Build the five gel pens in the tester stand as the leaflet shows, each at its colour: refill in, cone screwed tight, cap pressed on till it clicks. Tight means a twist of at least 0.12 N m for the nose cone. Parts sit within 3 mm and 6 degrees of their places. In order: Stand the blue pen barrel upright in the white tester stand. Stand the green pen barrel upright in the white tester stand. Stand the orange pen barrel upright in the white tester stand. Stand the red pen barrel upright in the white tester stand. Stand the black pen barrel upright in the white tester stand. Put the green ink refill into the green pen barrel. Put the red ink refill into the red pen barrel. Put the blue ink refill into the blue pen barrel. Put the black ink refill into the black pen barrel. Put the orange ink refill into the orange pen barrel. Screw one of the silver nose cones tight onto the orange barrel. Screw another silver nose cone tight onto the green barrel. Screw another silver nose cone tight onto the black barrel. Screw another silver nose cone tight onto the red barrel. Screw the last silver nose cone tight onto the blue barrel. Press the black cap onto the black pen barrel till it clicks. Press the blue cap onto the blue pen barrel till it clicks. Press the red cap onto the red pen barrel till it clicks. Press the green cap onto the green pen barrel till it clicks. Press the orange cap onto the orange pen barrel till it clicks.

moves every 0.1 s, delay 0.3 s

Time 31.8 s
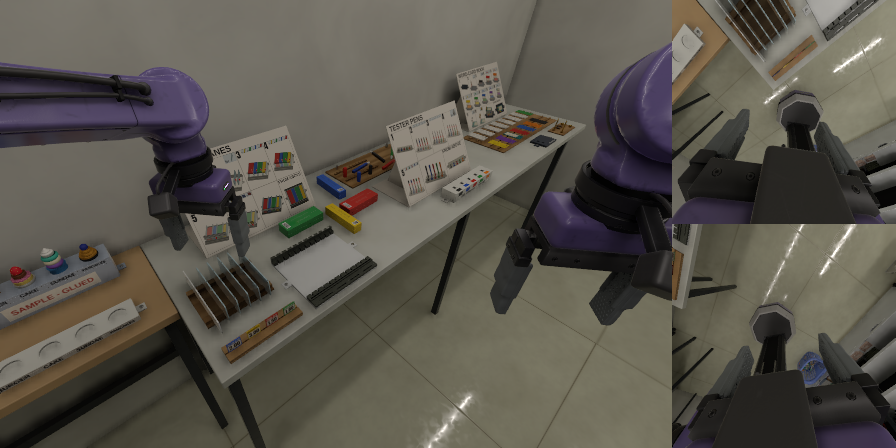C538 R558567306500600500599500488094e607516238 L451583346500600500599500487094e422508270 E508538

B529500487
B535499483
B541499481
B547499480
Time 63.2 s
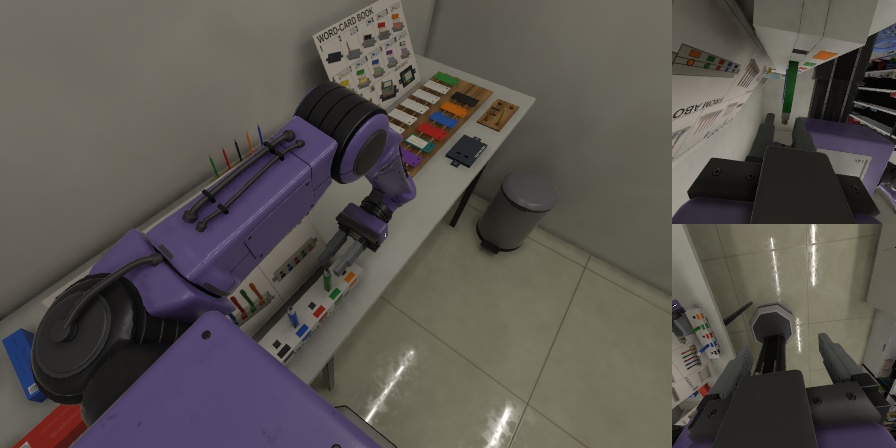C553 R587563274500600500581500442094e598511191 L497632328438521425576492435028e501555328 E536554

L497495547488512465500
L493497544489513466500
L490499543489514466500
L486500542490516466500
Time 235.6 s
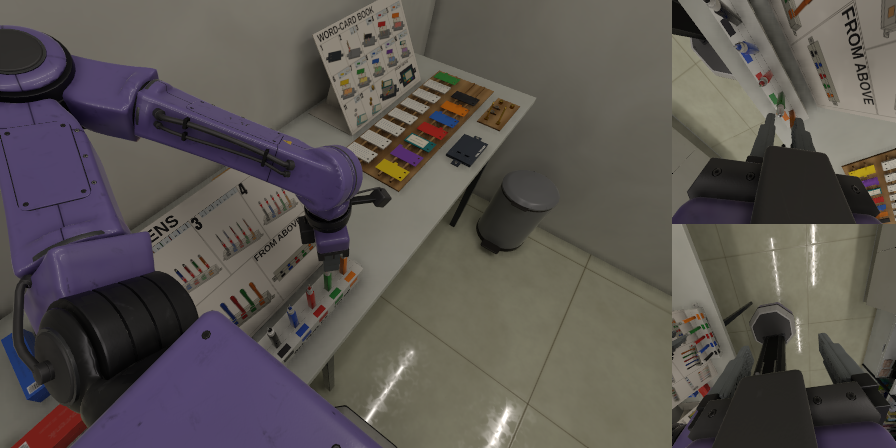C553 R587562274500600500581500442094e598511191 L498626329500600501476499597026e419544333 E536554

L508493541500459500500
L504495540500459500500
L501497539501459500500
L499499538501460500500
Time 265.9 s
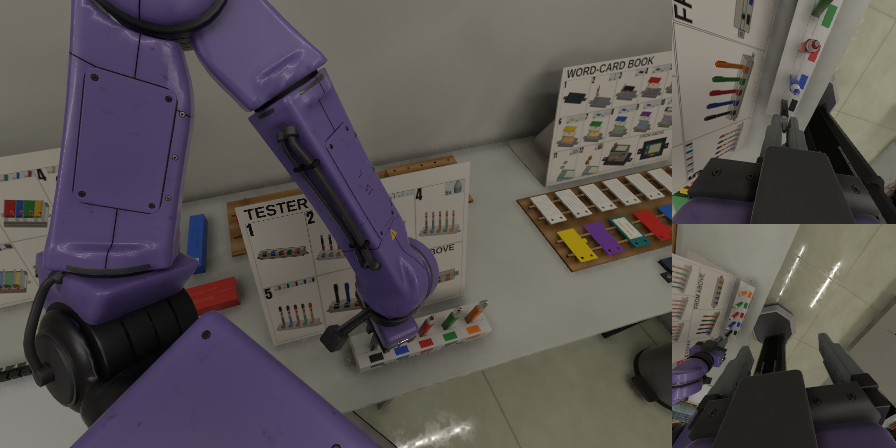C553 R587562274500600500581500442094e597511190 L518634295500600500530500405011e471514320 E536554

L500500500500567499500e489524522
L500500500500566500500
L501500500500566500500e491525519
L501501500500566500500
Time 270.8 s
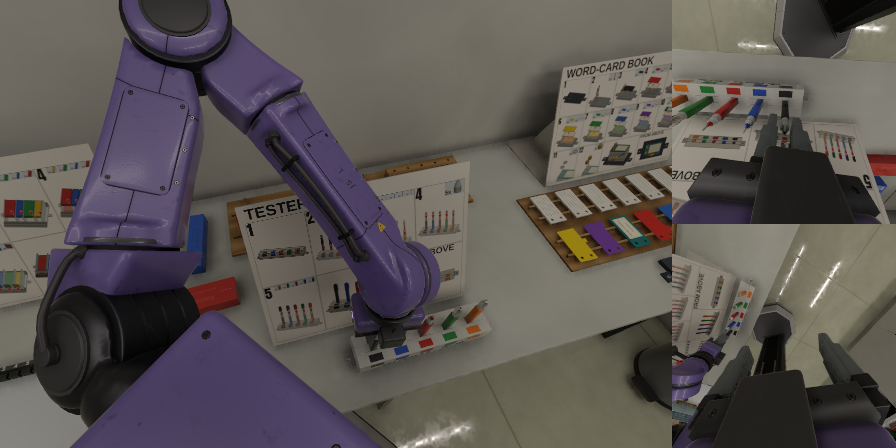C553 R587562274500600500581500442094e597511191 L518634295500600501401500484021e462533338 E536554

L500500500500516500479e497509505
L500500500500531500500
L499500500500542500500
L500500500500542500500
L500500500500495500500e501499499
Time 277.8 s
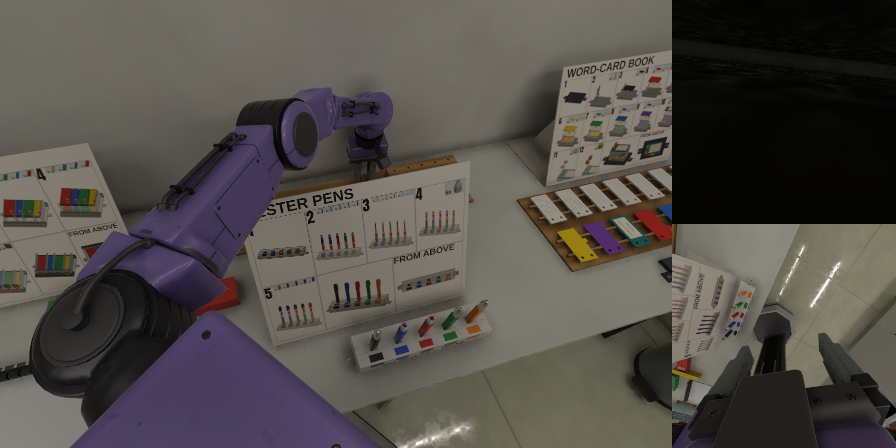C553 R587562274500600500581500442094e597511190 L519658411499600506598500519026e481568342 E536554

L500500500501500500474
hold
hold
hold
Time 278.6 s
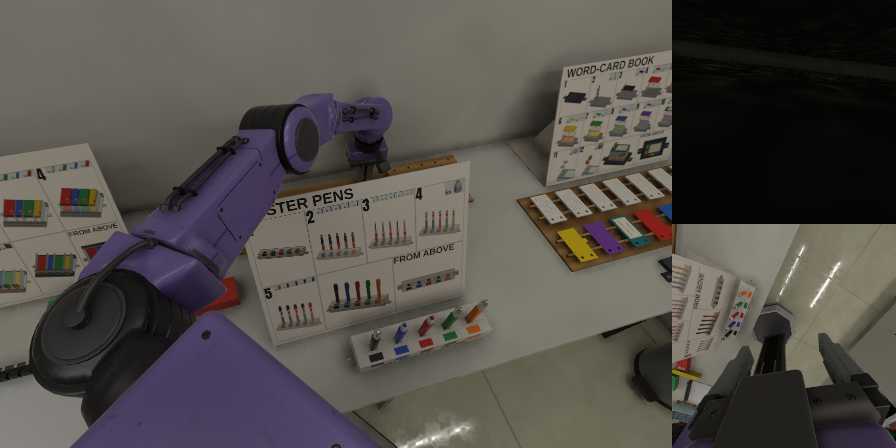C553 R587562274500600500581500442094e597511191 L519660411499600507598500519011e481569342 E536554

L489445483499497500500e478439497
L486438477499496500500e474433491
L484435473499495500500
L484435470499494500500
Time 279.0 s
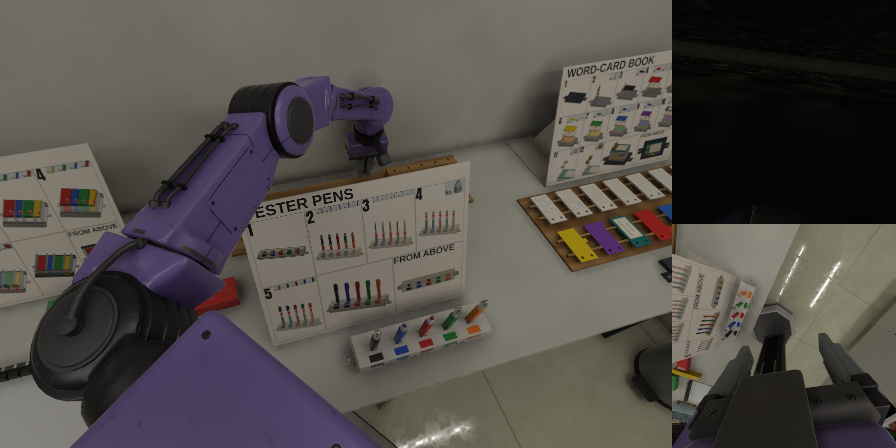C553 R587562274500600500581500442094e597511190 L518652410499600508598500520011e478559342 E536554

L485436467499493501500
L486438463499493501500
L487440459498493501500e475453466
L489443455498493500500
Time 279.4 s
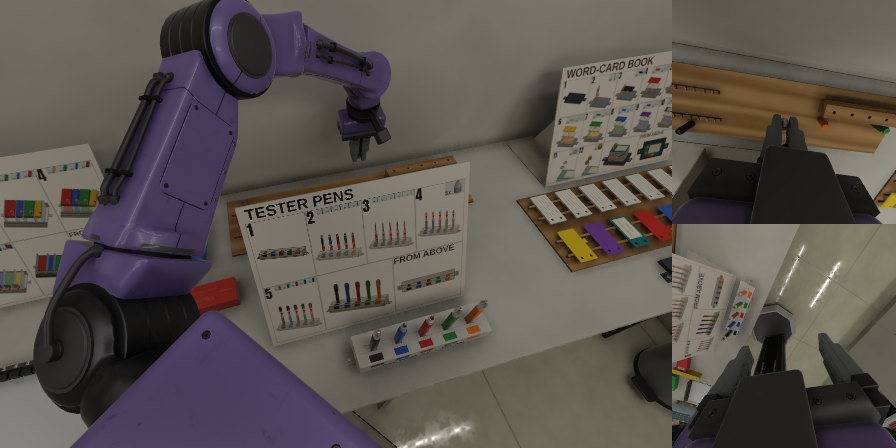C553 R587562274500600500581500442094e597511191 L513629401499600508597499526011e469535337 E536554

L491447451499493501500
L494452446499493501500
L497458441499493501500
L501466436499493500500e484472453
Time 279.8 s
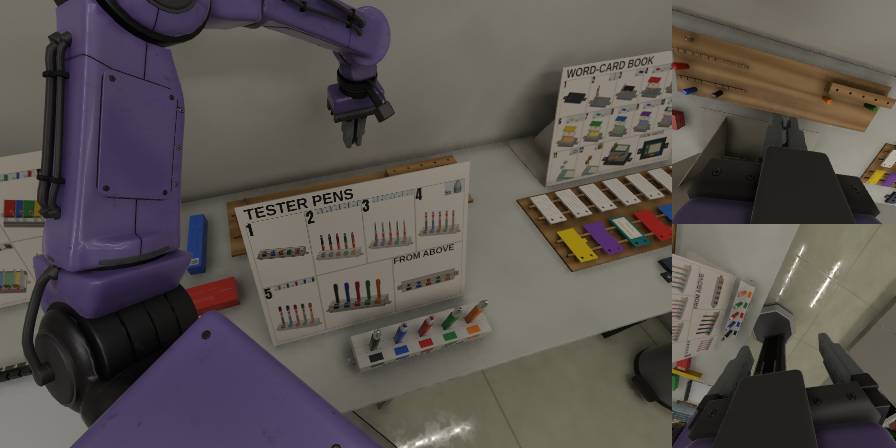C553 R587562274500600500581500442094e597511191 L508607387499600508594499534011e460516325 E536554

L505476432498493500500e473483467
L510487429498493501500e458500495
L514496430498493501500e459511512
L519505433499493500500e478508510
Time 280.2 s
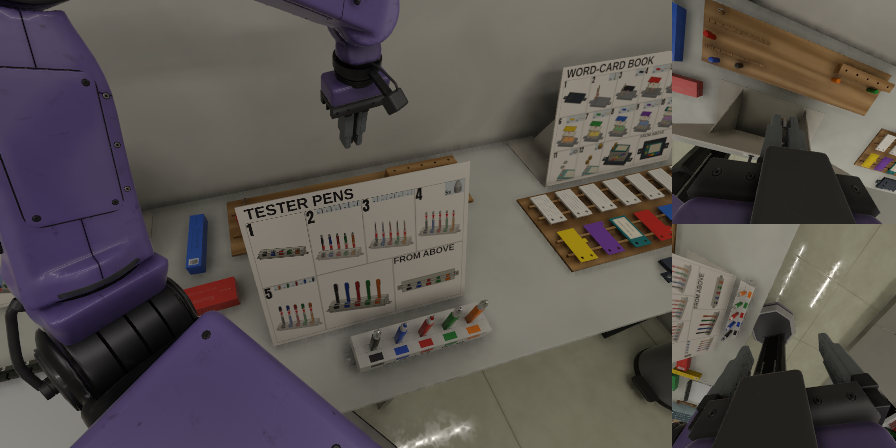C553 R587562274500600500581500442094e597511191 L507591366498600508591499542011e454503307 E536554

L523515436500493500500e502501502
L528524437500493500500e522494495
L531531440499493500500e537492492
L534536445499493499500e548494491
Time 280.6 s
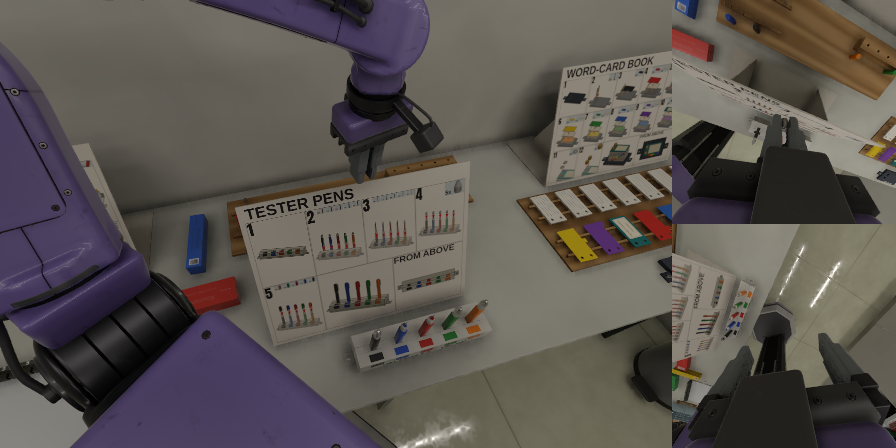C553 R587562274500600500581500442094e598511190 L512588341497600507587499550011e442504306 E536554

L535541451499493499500e555498491
L536545458499494499500e560504492
L537546463499495499500e562509492
L536544470499496499500e558513493
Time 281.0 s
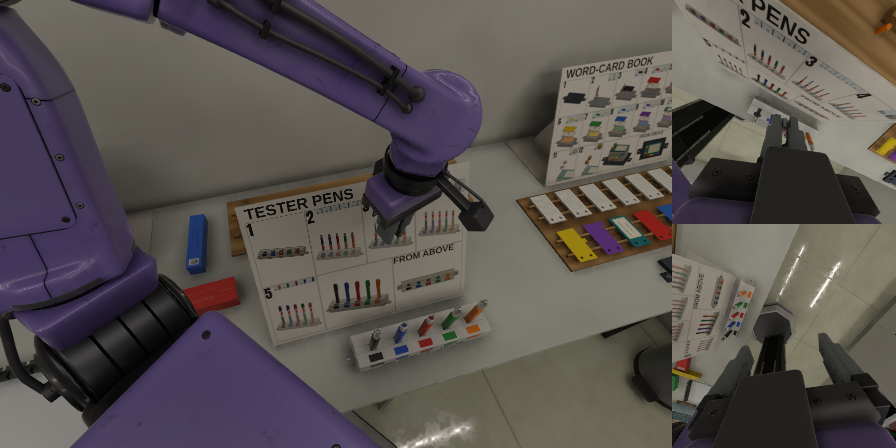C553 R587562274500600500581500442094e597511191 L522599320496600507582500557011e453501303 E536554

L532539476500496499500e551516494
L525534484e540516496
L517528489e530514497
L509518494499499499500e518509498
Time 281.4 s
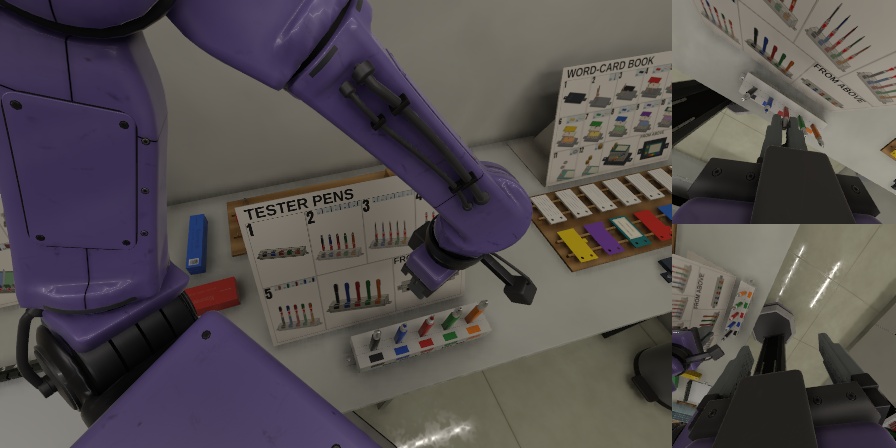C553 R587562274500600500581500442094e597511191 L535615306495600506578500563011e476504300 E536554

L504508497
hold
hold
hold
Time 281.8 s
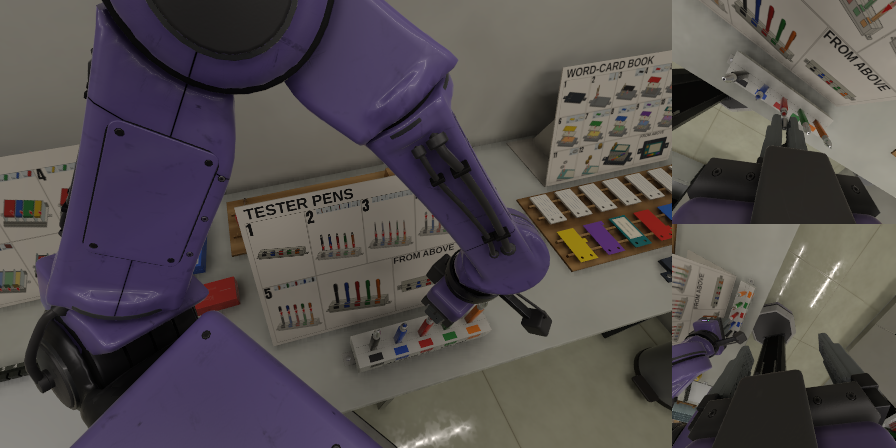C553 R587562274500600500581500442094e597511191 L542625301495600506576500565011e488509298 E536554

L500501500
L500502500
L500504500
L500505500
L500506500
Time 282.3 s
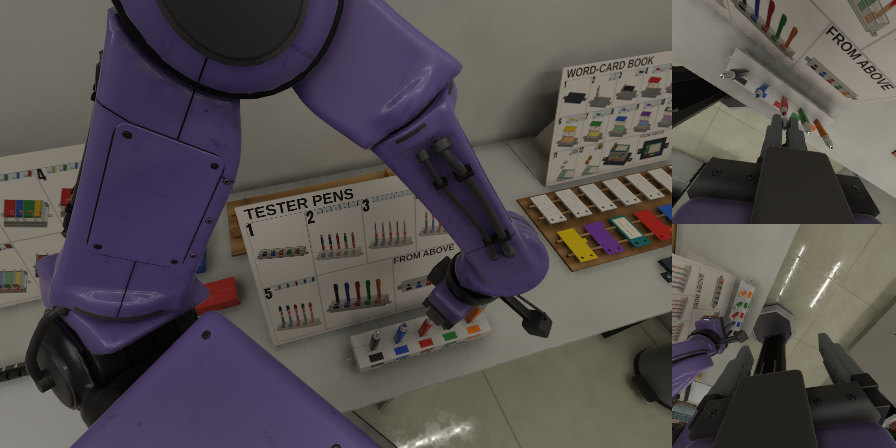C553 R587562274500600500581500442094e597511191 L543626301496600505576500565011e488509298 E536554

L500507500
L500507500
L500507500
L500506500
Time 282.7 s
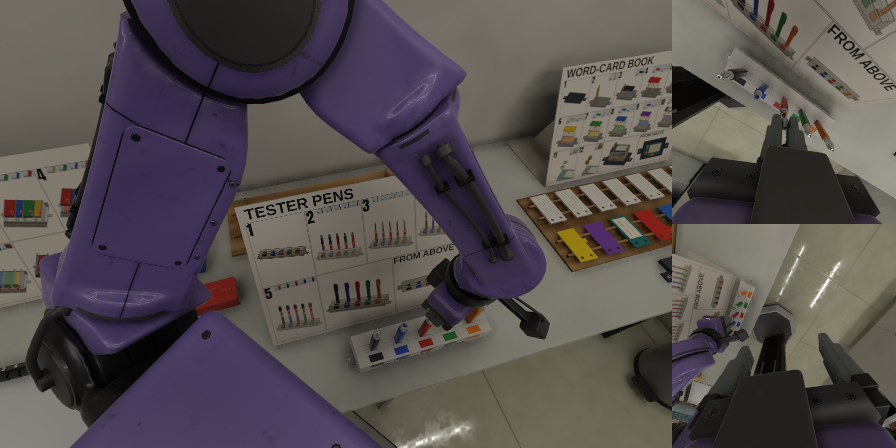C553 R587562274500600500581500442094e597511191 L543627301495600505576500565011e490510298 E536554

L500506500
L500506500
L500507500
L500506500
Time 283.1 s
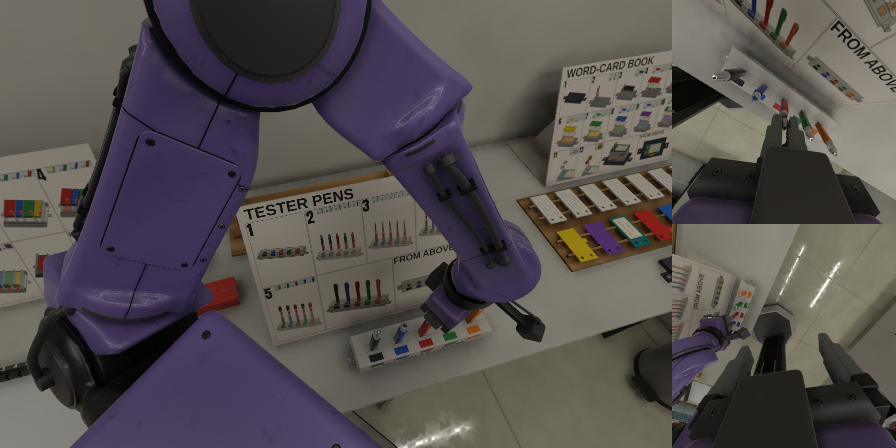C553 R587562274500600500581500442094e597511191 L543630301495600505576500565011e491511298 E536554

hold
L500500500
hold
hold
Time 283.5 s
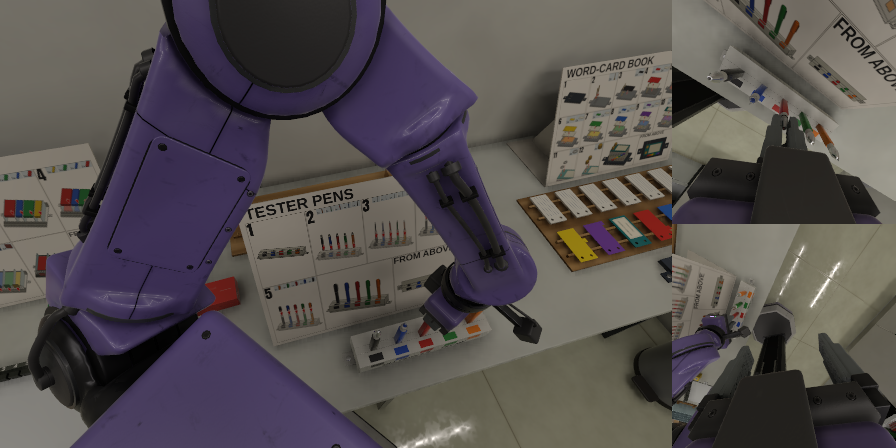C553 R587562274500600500581500442094e597511191 L543632301495600506576500565011e493512298 E536554

hold
hold
hold
L499502500500524499500
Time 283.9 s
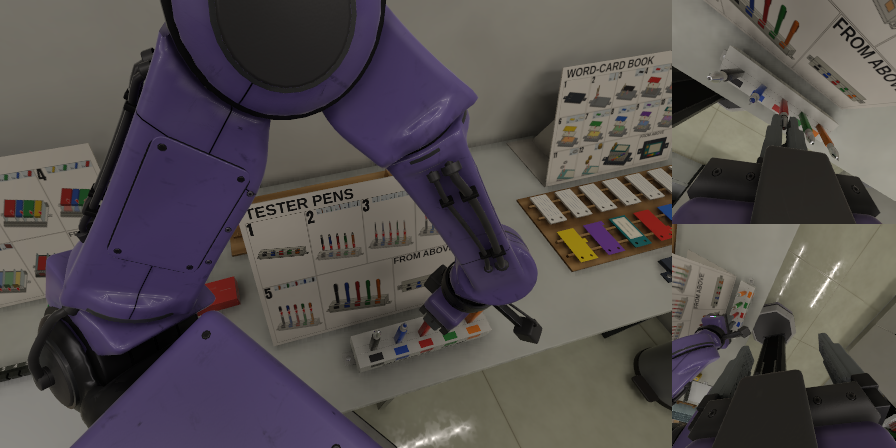C553 R587562274500600500581500442094e597511191 L543632301495600505576500565011e493512298 E536554

L498503500500547499500e491504521
L497503500500563500500
L497503500500567500500e486510535
L498503501500568500500
L499503501500568500500e483518541
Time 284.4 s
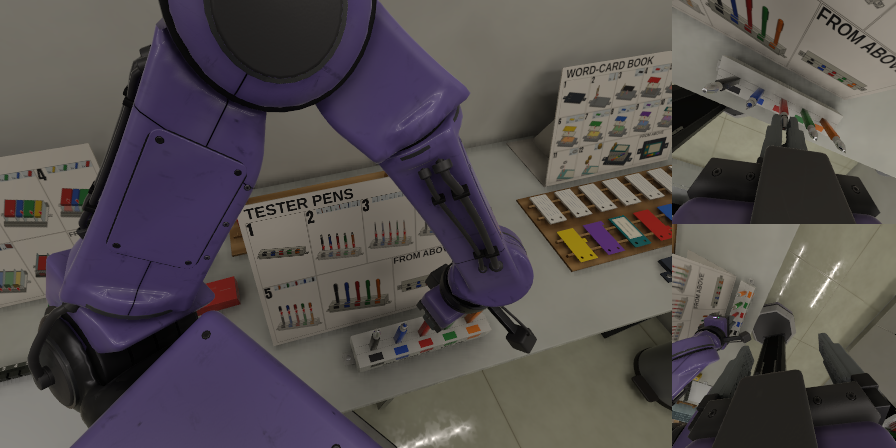C553 R587562274500600500581500442094e597511191 L543632301498600507590499544011e491512301 E536554

L499503501500568500500
L499503501500568500500e481526541
L500501502500567500500e480528538
L500501502501567500500e480531536
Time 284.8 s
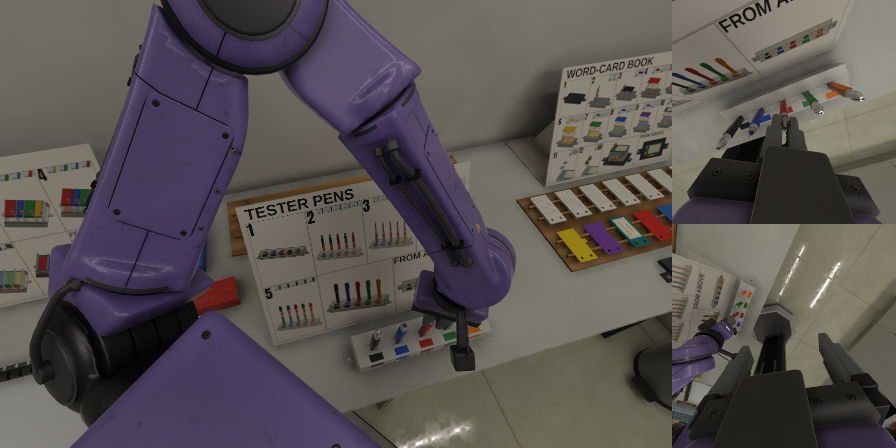C553 R587562274500600500581500442094e598511191 L542632301504600506592499462011e485516314 E536554

L500501501501567499500
L500501502500567499500e484533529
L501501502500567500500
L501501502500567500500e489533522
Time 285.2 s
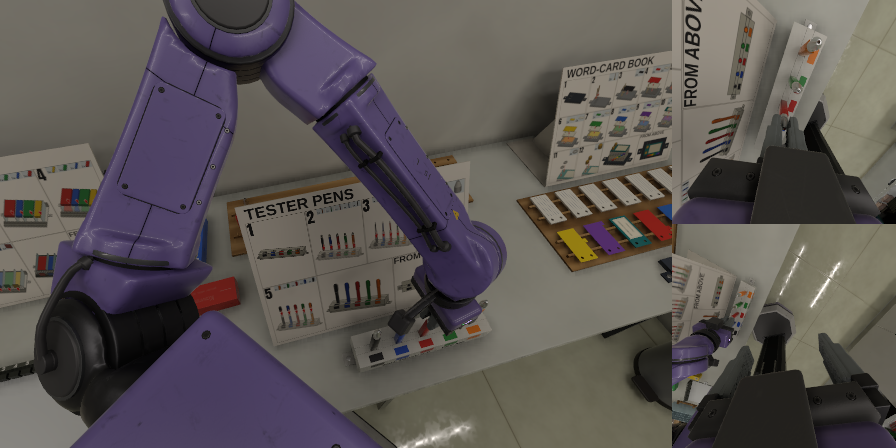C553 R587562274500600500581500442094e597511191 L542632302507600502532499405011e478525328 E536554

L502501501500568499500
L502501501500568499500e494531515
L502501501500567499500
L502501500500567500500e501526509
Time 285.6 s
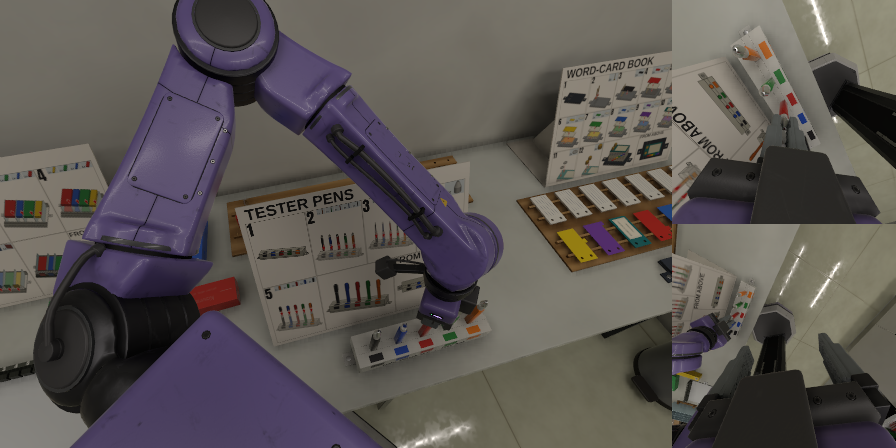C553 R587562274500600500581500442094e597511191 L542633302506600496450499413011e473537337 E536554

L502501500501567499500
L502501500501567499500e504524505
L502501499500567499500
L502501499500567500500e506522503
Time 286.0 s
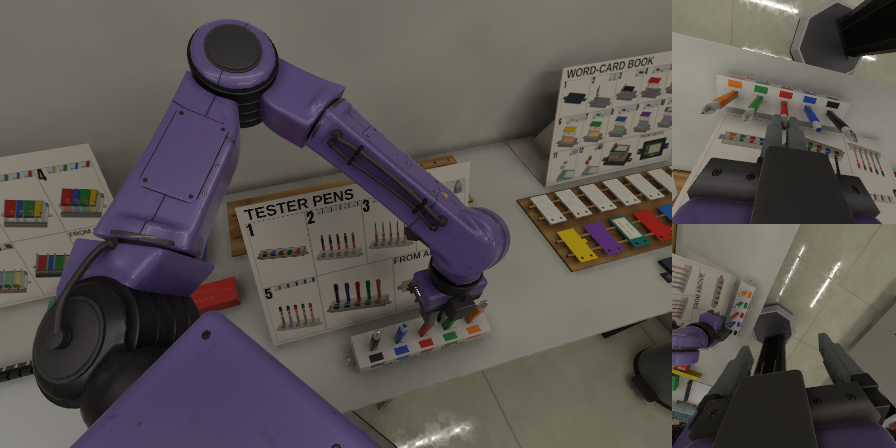C553 R587562274500600500581500442094e597511191 L542633303501600492402500481011e472547341 E536554

L501501499500568500500
L501501499500568499500e505520502
L501501498500567499500
L500501498500567499500e502521502
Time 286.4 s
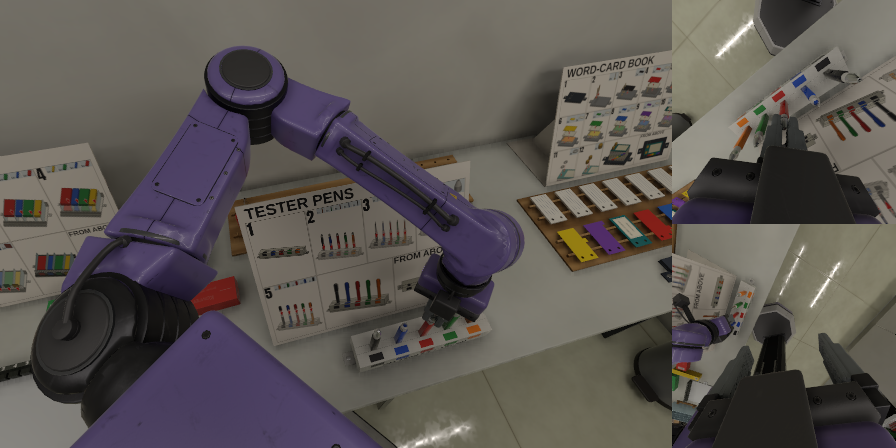C553 R587561274500600500581500442094e597511191 L543632302496600494421500561011e474554343 E536554

L500501498500567499500
L500501498500567499500e499523502
L500501499500567500500
L499501499500564500500e497522501
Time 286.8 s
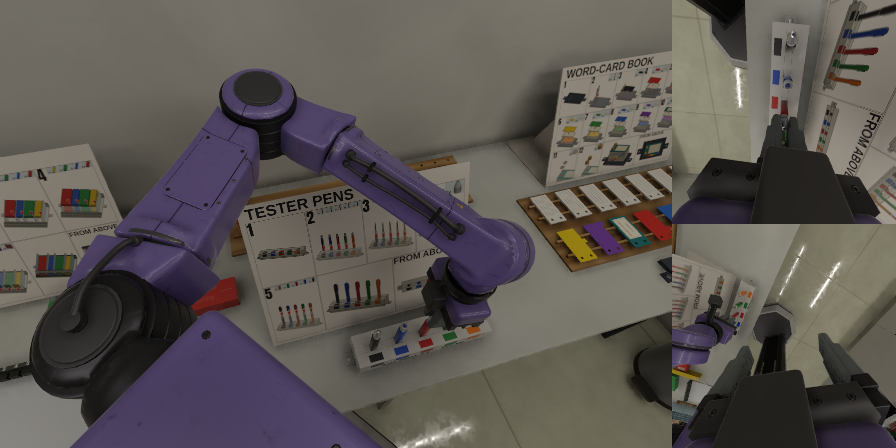C553 R587562274500600500581500442094e597511191 L543633302493600499494500600011e476561343 E536554

L499501499500544500500
L500501499500521499500
hold
L500501500500501500500
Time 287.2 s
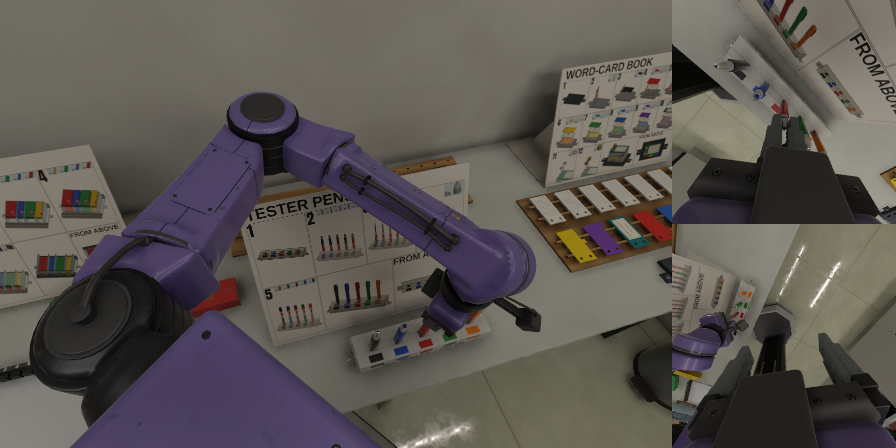C553 R587562274500600500581500442094e598511191 L543633301495600505570500571011e475569344 E536554

hold
hold
L501501500499476499515
L501501500499452499510e502488499
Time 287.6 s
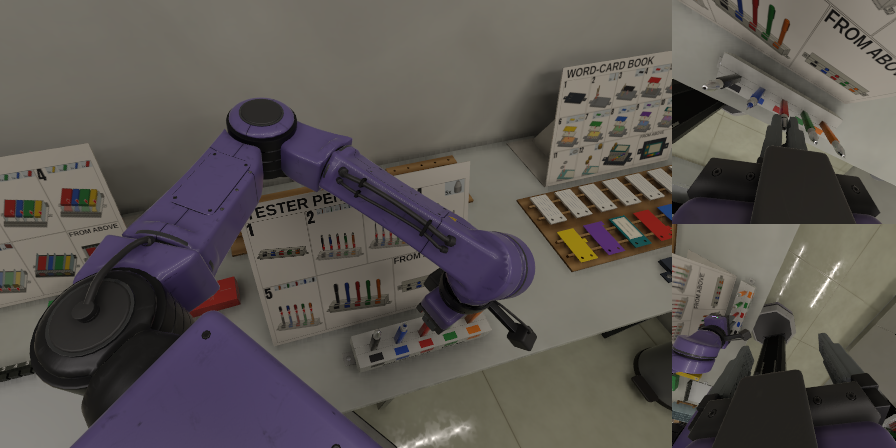C553 R587562274500600500581500442094e597511191 L543633301496600506582500557011e475570344 E536554

L501501501499436499500
L501500501499433499500e499484500
L500499502500433499500
L500499501500433499500e496481500
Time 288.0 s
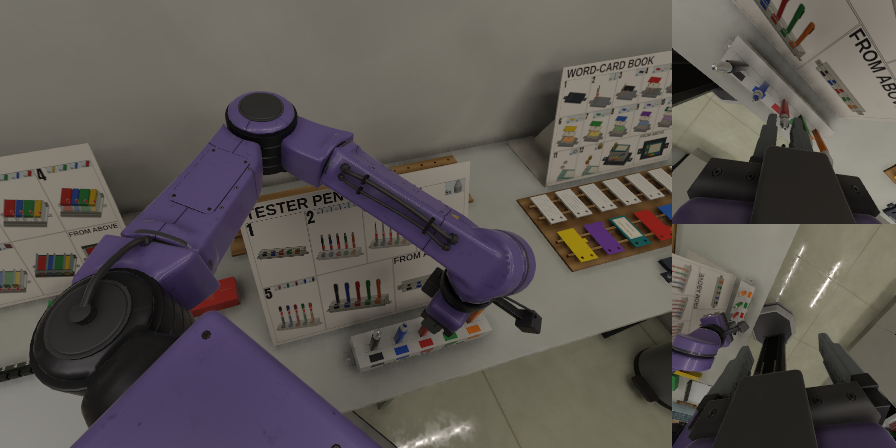C553 R587561274500600500581500442094e597511191 L543633301495600504557500582021e475568344 E536554

L499500501500433499500
L499500501501433499500e496482499
L499499501501434499500
L500499500501434499500e498480497
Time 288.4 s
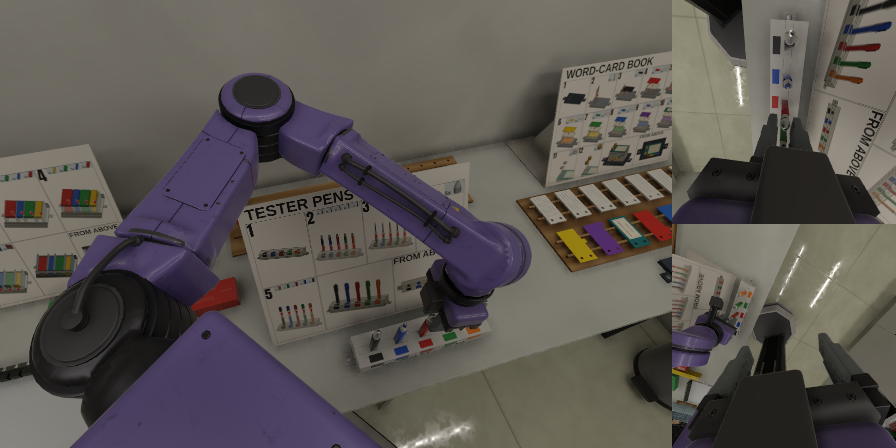C553 R587562274500600500581500442094e597511191 L543633302496600499475500597021e475561344 E536554

L500500500501433499500
L500500500501433500500e502478494
L499500500501433500500
L499499499501433500500e505477491
